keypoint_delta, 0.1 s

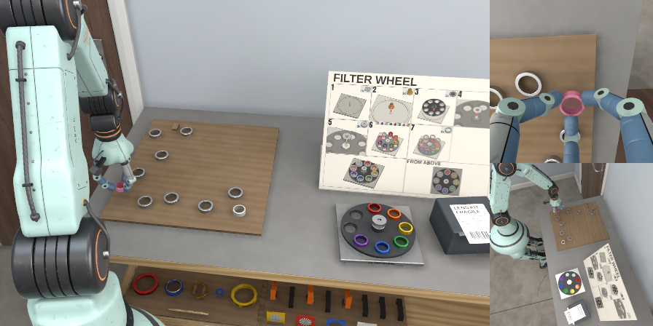R -327 773 883, 0 100 0, -75 0 66, 27, tips 0 -21 147, 19 11 146, -18 11 146. Base. Camera 829, -1 63 78, 100 2 0

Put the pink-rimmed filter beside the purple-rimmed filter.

R540482492488500508511500489t500506498i493495497m507496497 B500500500
